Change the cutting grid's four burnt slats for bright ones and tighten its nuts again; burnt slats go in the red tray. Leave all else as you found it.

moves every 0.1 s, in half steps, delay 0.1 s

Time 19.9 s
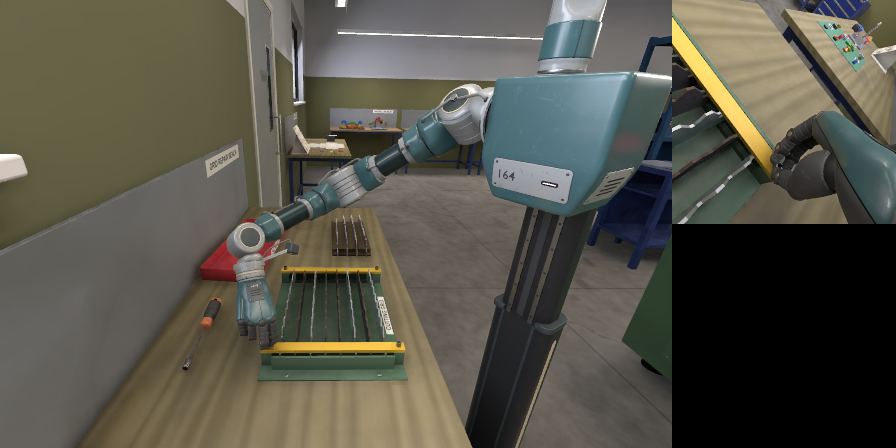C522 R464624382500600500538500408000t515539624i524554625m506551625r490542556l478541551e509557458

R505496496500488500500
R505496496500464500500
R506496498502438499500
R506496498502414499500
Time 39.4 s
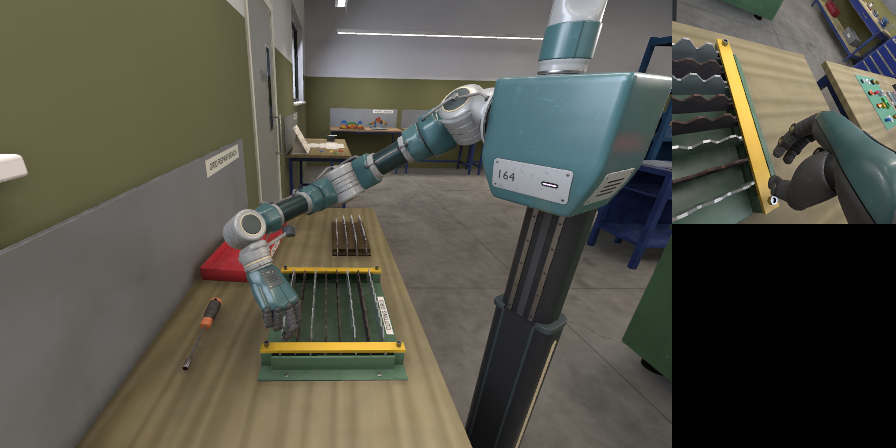C522 R477614382499600501551501414021t515529624i524565625m506565625r490541566l478540559e511555464

R548502500498588501500
R550502500498586501500e553494568
R553500497498586501500e571526548
R557498496498586501500e588556528
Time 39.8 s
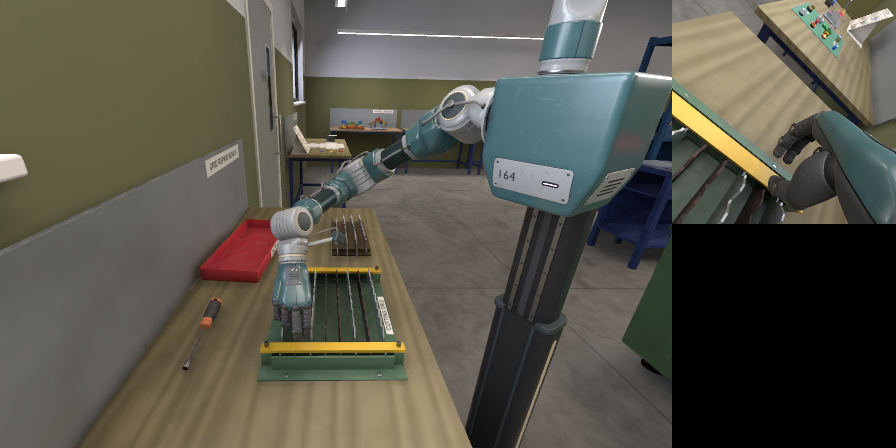C522 R487614382500600501488501401021t515529624i524565625m506565625r490540566l479539560e523556479

R558500497498588501500e595568509
R556500498498588501500e602574491
R558500499501588502500
R563500500501588502500
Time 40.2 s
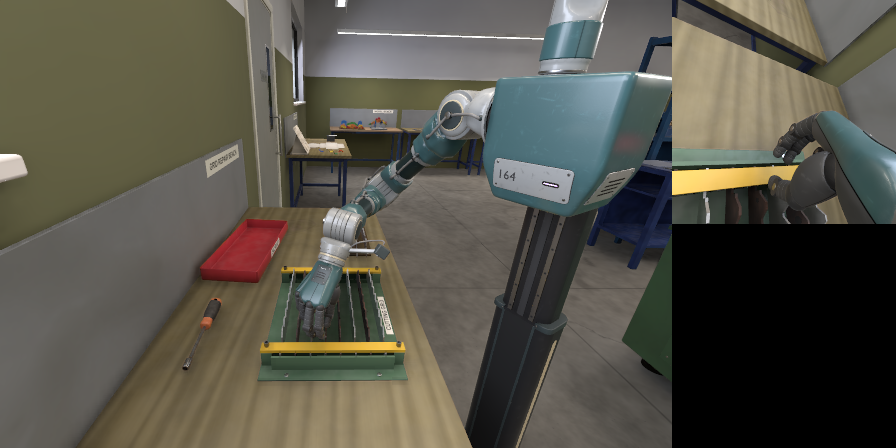C522 R499614382500600500430500428021t515529624i524565625m506565625r490540566l479539560e545572477

R566500499500588500500
R575502499502588499500
R583502498502588499500
R596502499502588499500e617534411
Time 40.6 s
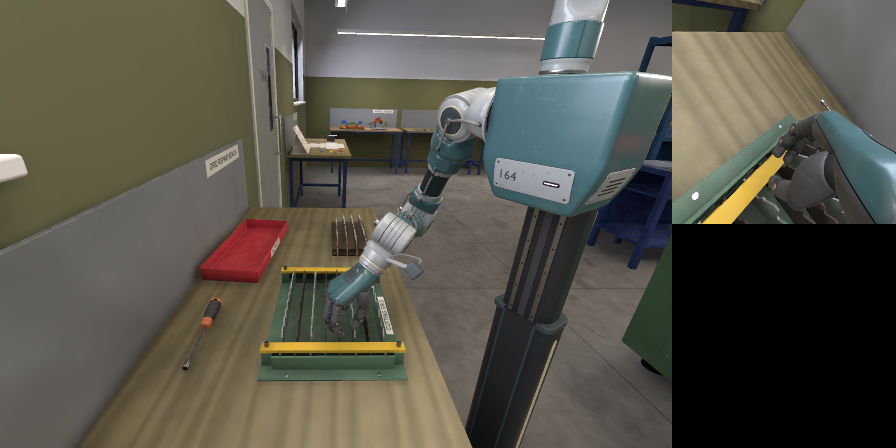C522 R511613383500600499402499478021t515529624i524565625m506565625r490540566l479539560e572587460

R604502500502586499500e605516419
R600504500502574499500e598504429
R589508499502560499500e587496441
R560518497502538499500e556494465
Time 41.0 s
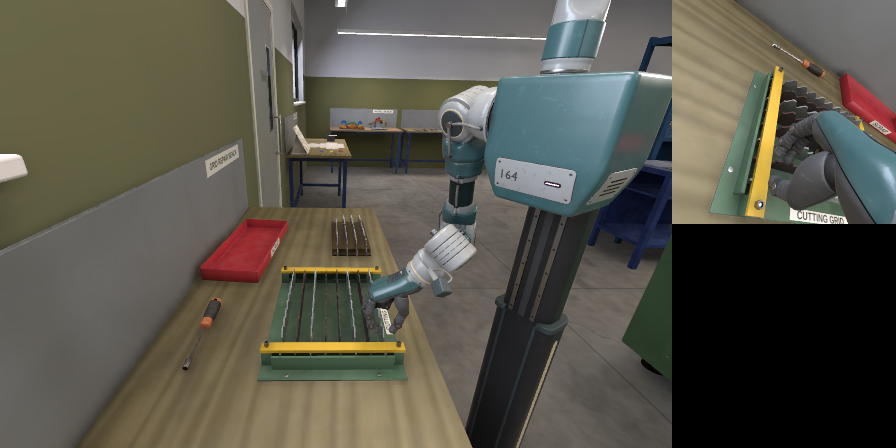C522 R531613384499600499407499537021t515529624i524565625m506565625r490540566l479539560e594588445

R529528498501518498500e525494486
R508522498
hold
hold
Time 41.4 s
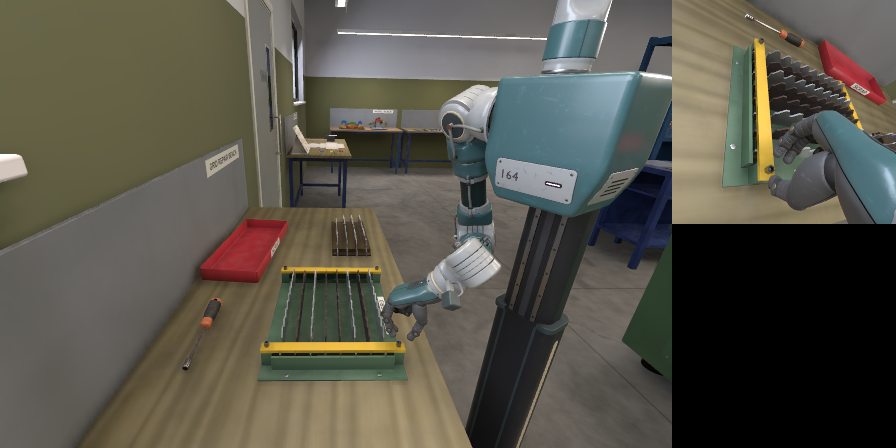C522 R537618384500600500413500549021t515529624i524565625m506565625r490540566l479539560e597587444

R503500497
hold
hold
hold
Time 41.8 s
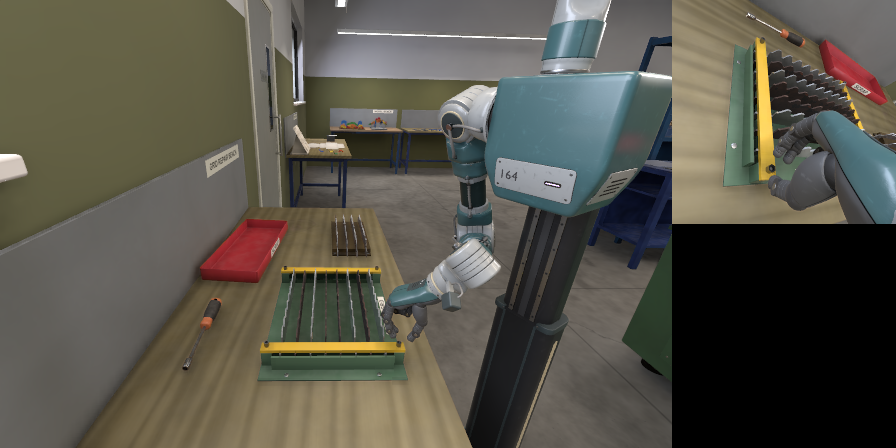C522 R537618384500600500413500548021t515529624i524565625m506565625r490540566l479539560e597587444

R499502498
hold
R501502498
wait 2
R498512501
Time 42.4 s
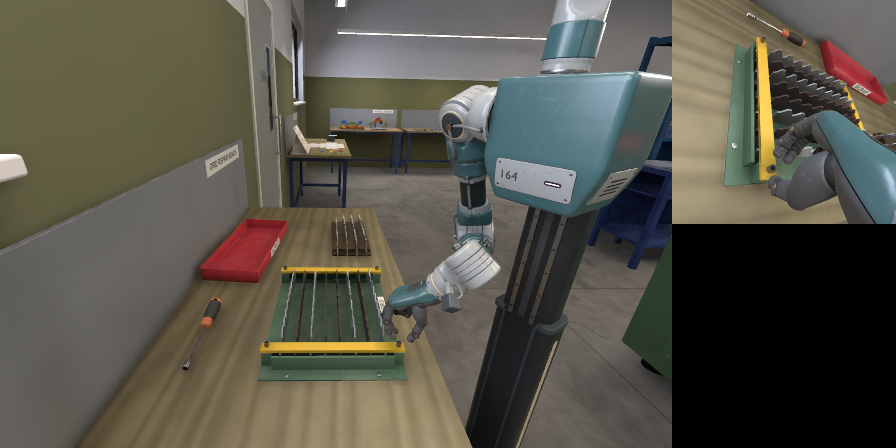C522 R537618384500600500413500548021t515529624i524565625m506565625r490540566l479539560e597587444

R497522503500498500500
R499524502
R500522500
hold
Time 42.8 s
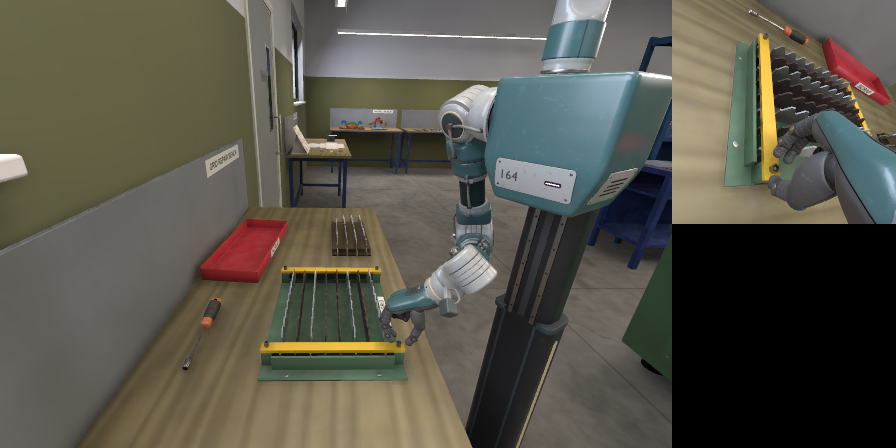C522 R536622384500600500412500548021t515529624i524565625m506565625r490540566l479539560e597587445

hold
R501500498
hold
Rt500502500i500498500m500497500
Rt500504500i500496500m500495500
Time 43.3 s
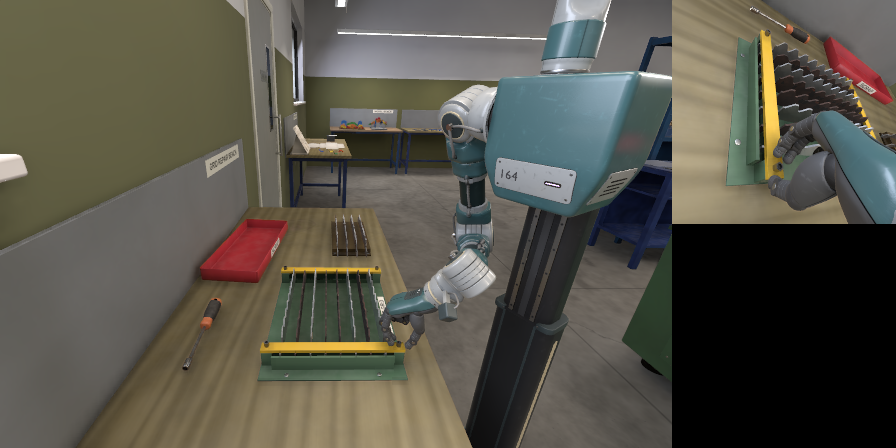C522 R537623384500600500412500548020t515529624i524564625m506564625r490540566l479539560e597587445

R500502500502498499500i500496500m500495500
Rt500503500i500496500m500495500
R500500500500496500500t500503500i500496500m500495500
R501500498t500503500i500496500m500495500
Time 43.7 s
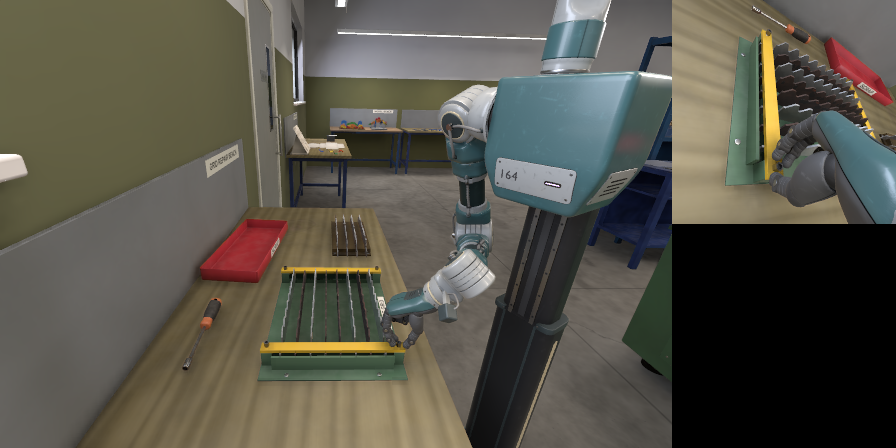C522 R536623385500600500411500546009t515534624i524559625m506558626r490540566l479539560e597587446

Rt500503500i500495500m500495500
R501500498500498500500t500504500i500495500m500494499
R501500498500490500500i500495500m500495499
R501502498500458500500t500499500i499499500m500498499
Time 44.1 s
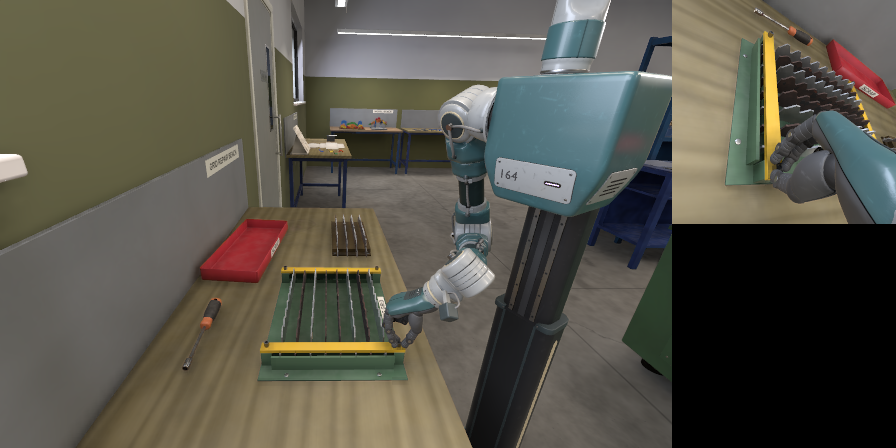C522 R536623385500600500410500543002t515536624i524554626m507554626r490540566l479539560e596587447

R501502498502424499500t500505498i499498499m500496498r500500499l500500499e438484600
R501502498502402499500t501511496i498495498m499494497r500500497l500500497
R499502498501392498500t501514495i498493497m499493496l501500497
R501502498499390498500r500500497e366440617
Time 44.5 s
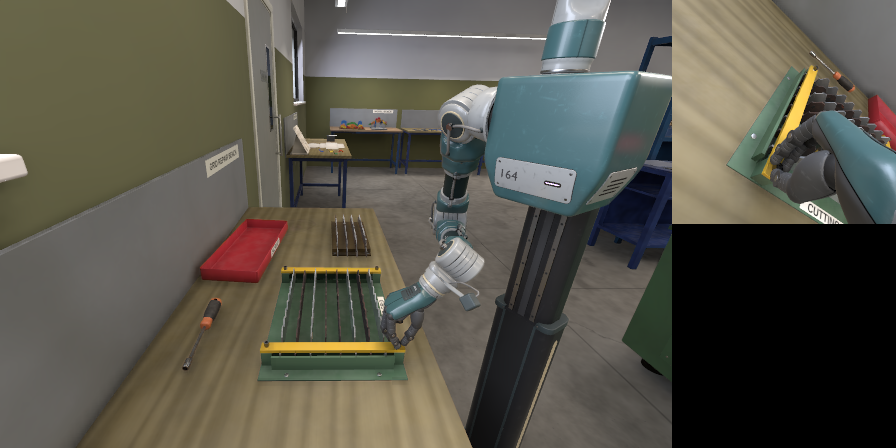C522 R536623384500600501406500467000t516537624i523554625m506551625r490540563l479539557e579581470

R501502498499390498500i499493497r500500497l501501497
R501500498501390498500m500495498
R501502498501392498500r500500497l500500498
R503502497501392498500r500500497l500500498
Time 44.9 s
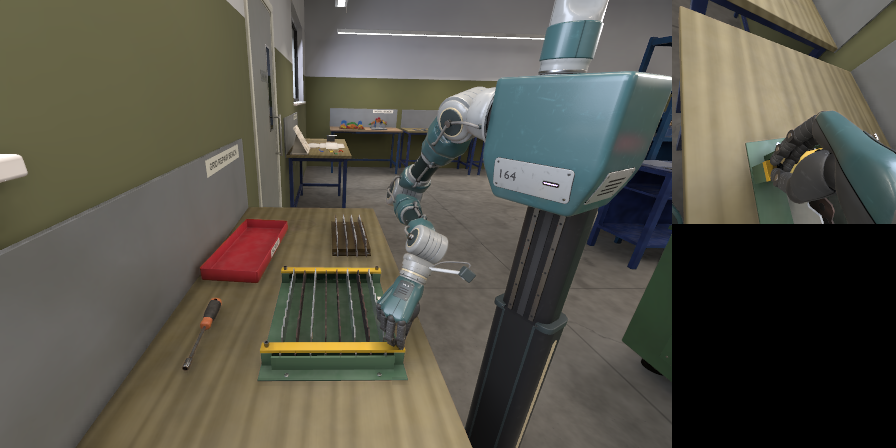C522 R537623383499600501461500408000t515537624i524553625m506551625r491540560l479540554e547565486

R503500497501394498500
R501500498499402498500t500514495i498495498m500496498r499501498l500501498
R501500498499410498500
R501500498501414498500
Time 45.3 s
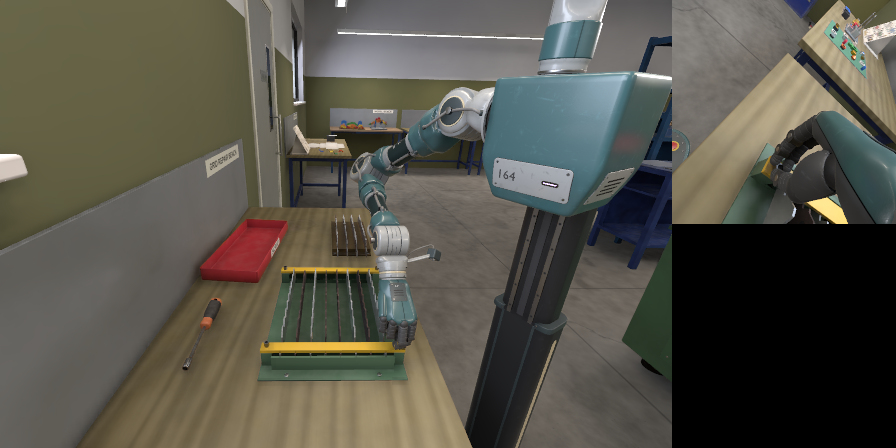C522 R537623383499600500524501403000t515537624i523553625m506551625r490541558l479540552e523550483

R501500498501414498500i499494498r500501498l500501499
R503500497501406498500
R503500497501396498500
R505500496501390498500t500513496i498493497r500502499
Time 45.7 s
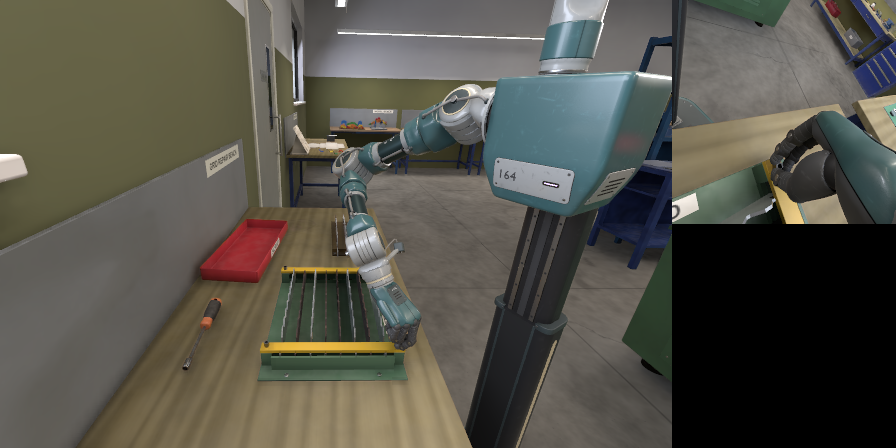C522 R537623383499600500581500441000t516538624i524554625m506551625r490542556l478541551e511549471

R506500498501388498500
R506500498502386499500
R506500498504386499500
R504500501504388499500e471506396
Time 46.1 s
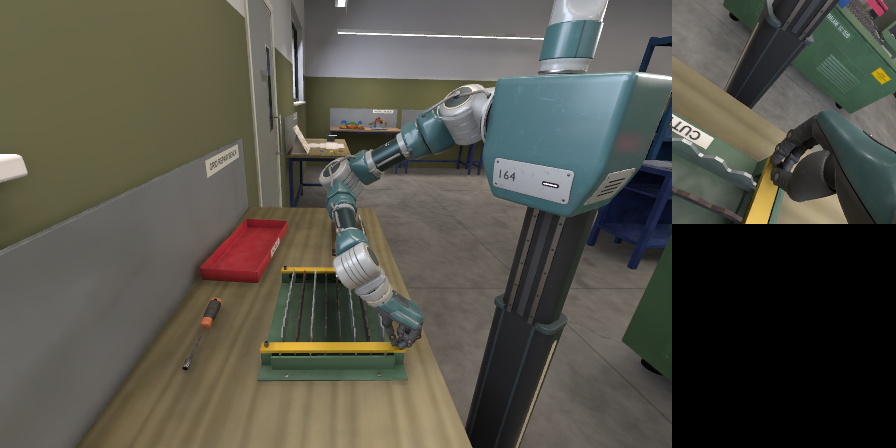C522 R537623383500600499598500520000t516538624i524554625m506551625r490543556l478541551e503553451

R504500501502388501500
R504500501502388501500
R502500501504390501500t499511496i498494498m500498499
R502500501504390499500t499513495i498493498m500497499e480474406
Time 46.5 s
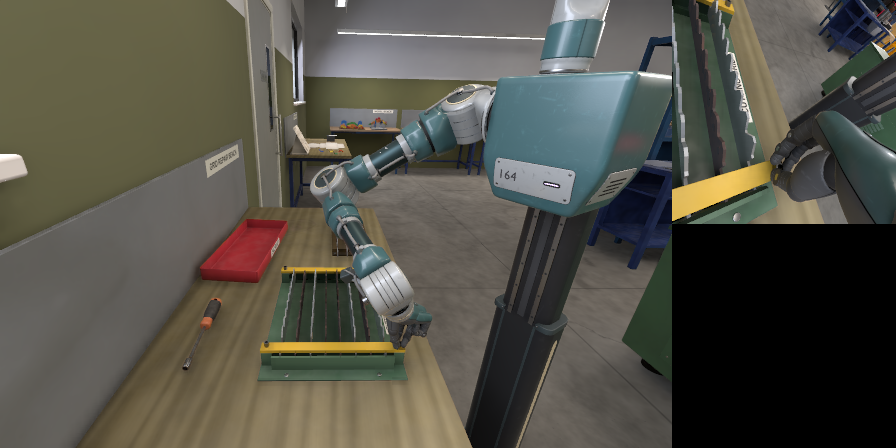C522 R538623383500600500551500586000t515538624i524554625m506551625r490543556l478541551e499553431

R502500499502390499500e473446395
R500500500502390501500e479436394
R500500500502392501500e490444405
R498500501502400501500
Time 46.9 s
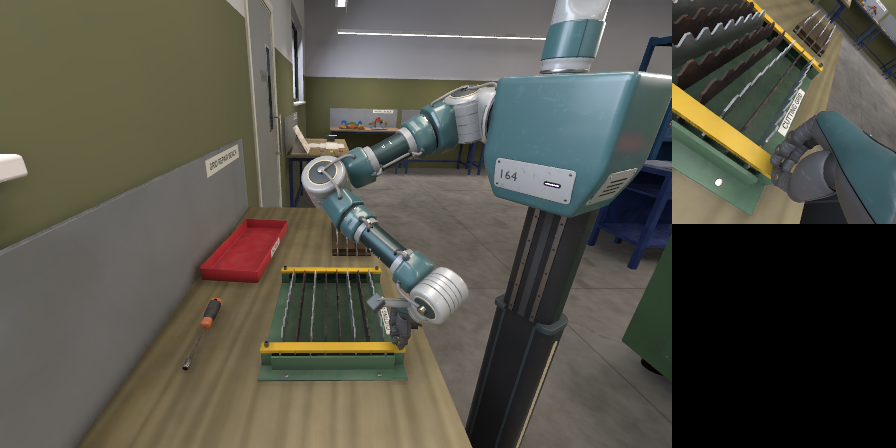C522 R538624383500600500472500596000t515538624i524553625m506551625r490543556l478541551e495541410

R498500501502414499500
R498500501502444499500
R500500500501476502500
R500500500
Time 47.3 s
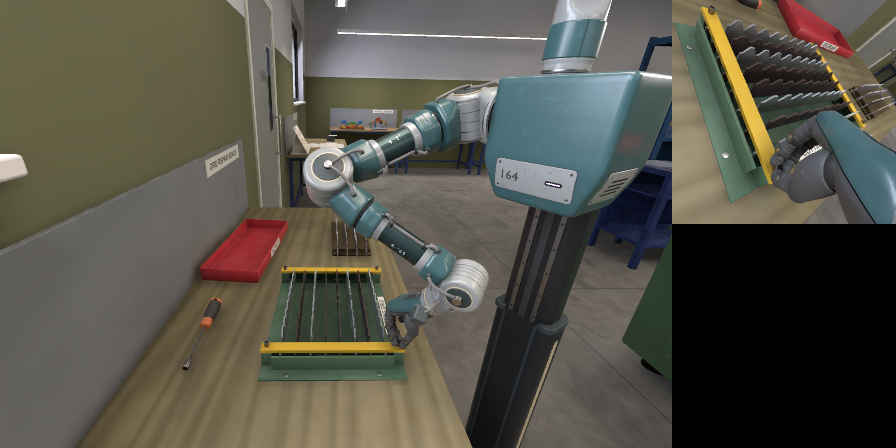C522 R538624383500600501433500574000t514537624i523552625m506551625r490543556l478541551e496538402

hold
Rt501513496i499496498m500498499
Rt500506498i500498499m500499499
R501498498500504500500t500500499i500501500m500501500
R503498497t500499500
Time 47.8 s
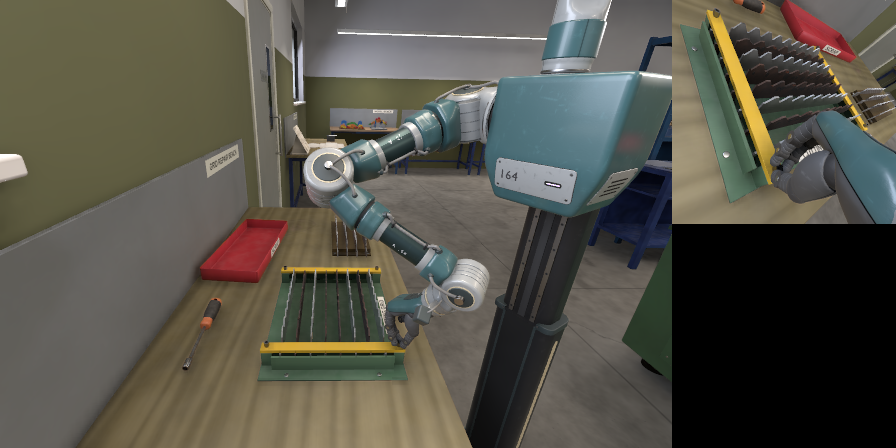C522 R538623383500600501433499574002t514535624i524552625m506551625r490543556l478541551e496538402

R505498496498504501500t500499500i500502500m500502500
R507500496498506501500t500499500i500503500m500503500
R505500496498508501500t500497500i500505500m500504500
R503500497498528501500t501493500i500511500m500513500r500498504l500500503
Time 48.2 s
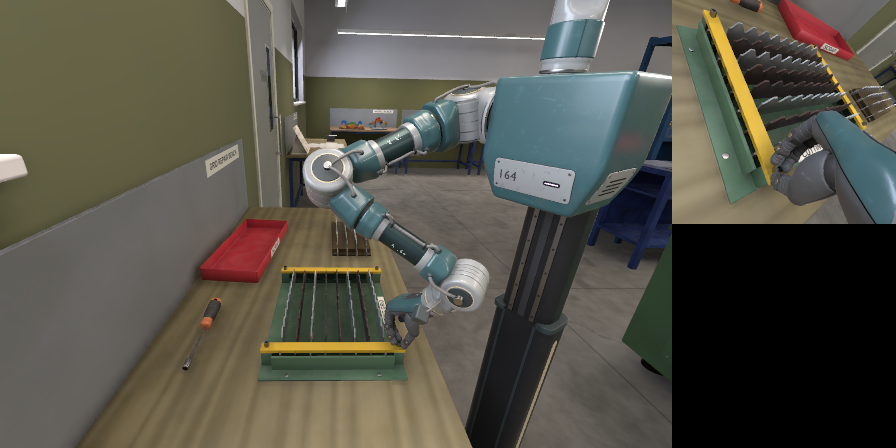C522 R538623383500600500436499577007t514533624i523556625m506555625r490543556l478541551e496538403

R503500497498558501500t501495500i500509500m500514500l500499503
R504500499498584499500t501498500m500509500r500498507l501498506
R502500499498600499500m500501500r500499504
R502500501498606501500r500500504l500500503
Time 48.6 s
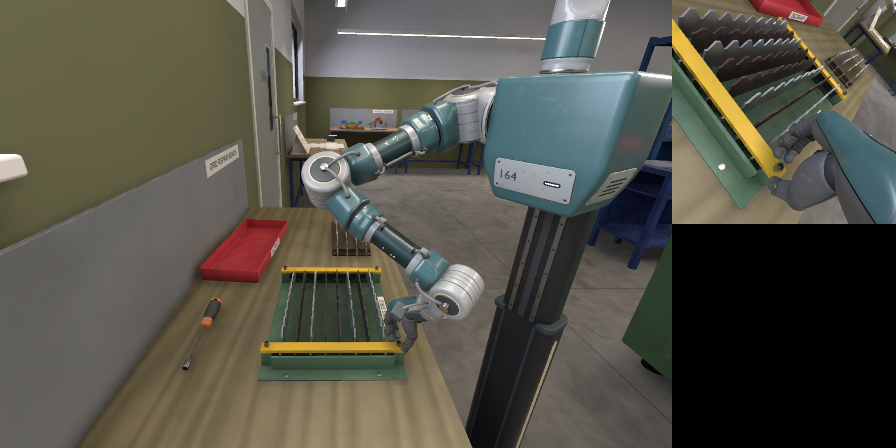C522 R538623383500600500488500599022t515528624i523565625m506567625r490541562l479539557e495542412

R502500501498608501500m500498500r500500502l500500502
R502500499498608501500r500500502l500500502e495506581
R502500499498608501500r500500502
R502500499498606501500
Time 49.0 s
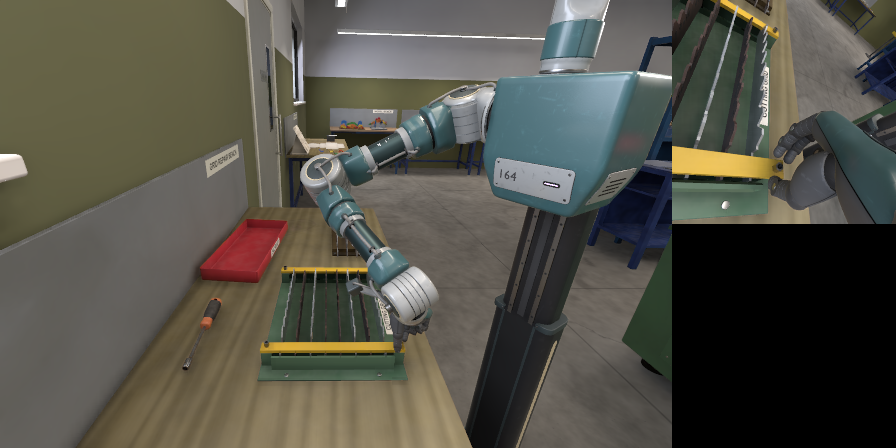C522 R538623383500600500564500577021t515529624i523565625m506565625r490541565l478539559e495545429

R502498501498606501500r500499501
R504498501498608501500
R504500499496608501500e521490604
R504500499497606503500
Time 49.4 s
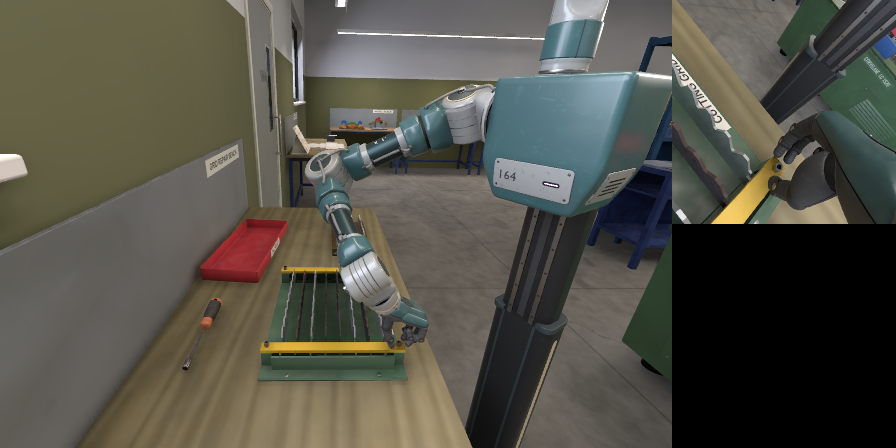C522 R538623383500600501600500507021t515529624i523565625m506565625r490540566l479539559e498545451

R504500499499606502500
R504500501498608501500
R504500501496606501500
R506500498497598503500e551500579
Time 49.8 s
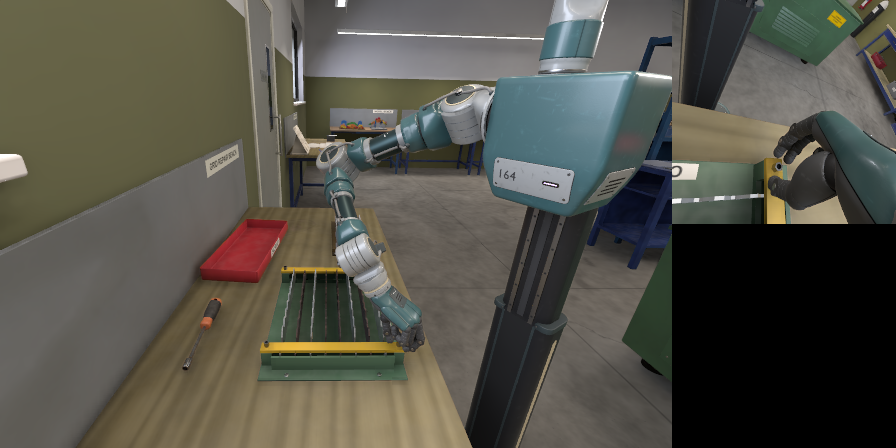C522 R537623383500600501574501433021t515529624i523565625m506565625r490540566l479539559e506542470

R508498498497586503500
R508498498497580503500
R507498496499578502500
R507500496499584502500
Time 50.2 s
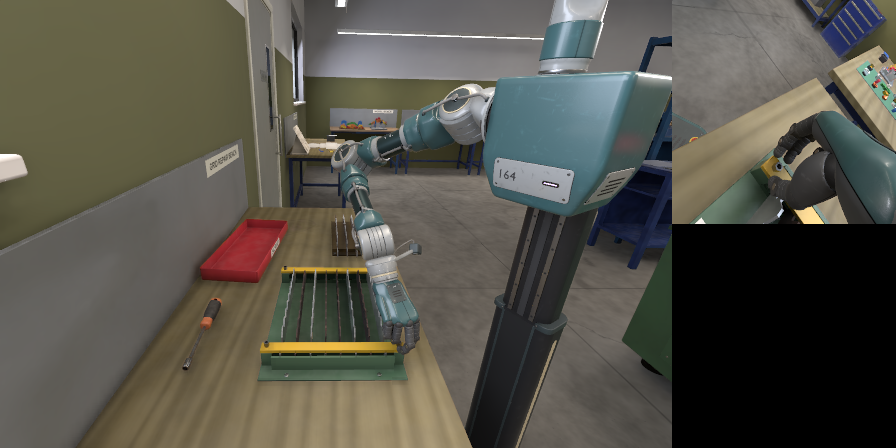C522 R537623383500600501527501404021t515529624i523565625m506565625r490540566l479539559e517546481

R505500496499592502500
R505498496499598502500
R505498496499602504500
R503498497499604504500
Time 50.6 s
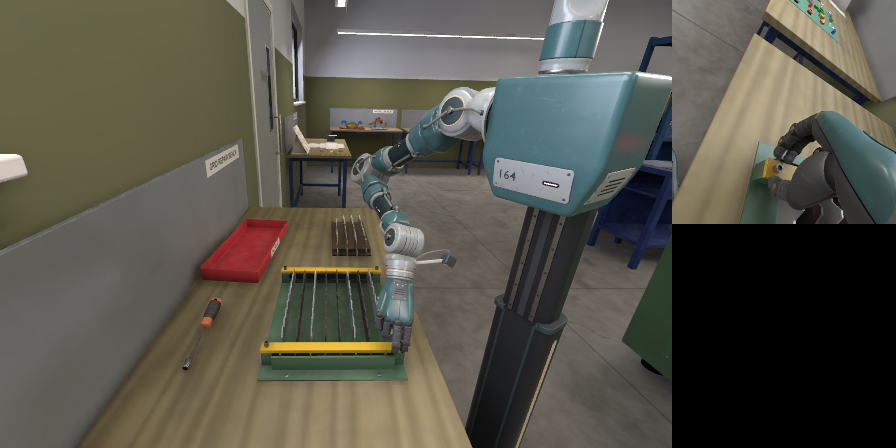C522 R537623383501600501450501413021t515529624i523565625m506565625r490540566l479539559e535560485

R503498495499602504500
R503498497499594504500
R503500497501586504500
R503500497501562502500
